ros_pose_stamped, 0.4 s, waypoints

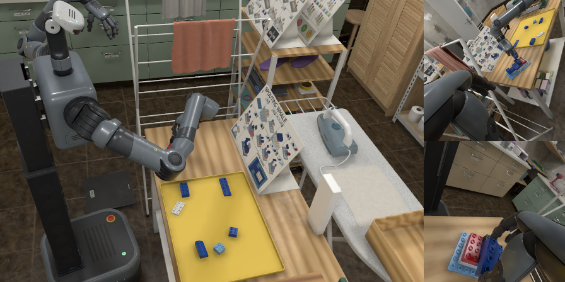R 483 -65 908, -1 0 -100, -55 84 0, 39, tips 16 7 124, 27 80 125, 6 45 63, -14 43 56. L 280 410 1205, 0 0 -100, -66 75 0, 96, tips 17 13 122, 29 -106 123, 6 -107 125, -18 -107 121. Base. Camera -72 -1281 2129, 37 63 -68, 89 -44 7
right_pose: {position: {x: 0.4833, y: -0.0647, z: 0.9076}, orientation: {x: 0.287, y: -0.958, z: -0.001, w: 0.002}}
right_gripper: {position: 0.0392}
right_thumb: {thumb_x: 0.0160, thumb_y: 0.0071, thumb_z: 0.1236}
right_index: {index_x: 0.0266, index_y: 0.0804, index_z: 0.1249}
right_middle: {middle_x: 0.0056, middle_y: 0.0451, middle_z: 0.0634}
right_ring: {ring_x: -0.0136, ring_y: 0.0430, ring_z: 0.0561}
left_pose: {position: {x: 0.2797, y: 0.4099, z: 1.2048}, orientation: {x: -0.353, y: 0.935, z: 0.000, w: 0.003}}
left_gripper: {position: 0.0960}
left_thumb: {thumb_x: 0.0169, thumb_y: 0.0127, thumb_z: 0.1219}
left_index: {index_x: 0.0291, index_y: -0.1060, index_z: 0.1235}
left_middle: {middle_x: 0.0056, middle_y: -0.1069, middle_z: 0.1246}
left_ring: {ring_x: -0.0180, ring_y: -0.1070, ring_z: 0.1210}
base: {forward: 0.0000, left: 0.0000, turn_left: 0.000}

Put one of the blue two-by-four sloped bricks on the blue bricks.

right_pose: {position: {x: 0.4927, y: -0.0074, z: 0.8975}, orientation: {x: 0.343, y: -0.940, z: -0.002, w: -0.004}}
right_gripper: {position: 0.0242}
right_thumb: {thumb_x: 0.0190, thumb_y: 0.0279, thumb_z: 0.1220}
right_index: {index_x: 0.0246, index_y: 0.0610, index_z: 0.1214}
right_middle: {middle_x: 0.0056, middle_y: 0.0451, middle_z: 0.0633}
right_ring: {ring_x: -0.0134, ring_y: 0.0426, ring_z: 0.0565}
left_pose: {position: {x: 0.2798, y: 0.4102, z: 1.2046}, orientation: {x: -0.353, y: 0.935, z: -0.001, w: 0.002}}
